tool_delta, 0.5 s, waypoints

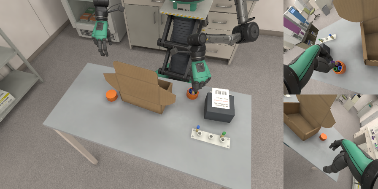R -235 580 744, 0 100 0, -19 0 -98, 73, tips 15 2 125, 24 91 125, 6 91 125, -10 40 66, -22 39 59. L 187 671 519, 1 100 0, -14 0 99, 0, tips 16 -37 124, 16 -59 125, 6 -45 63, -10 -43 56, -22 -42 51. Base. Camera 747, -8 80 59, 100 9 0

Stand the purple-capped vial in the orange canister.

R500500500t500500500i500500500m500500500r500500500l501500500 L500500518500500500499t502490497i502510497m500500500r500500500l500500500
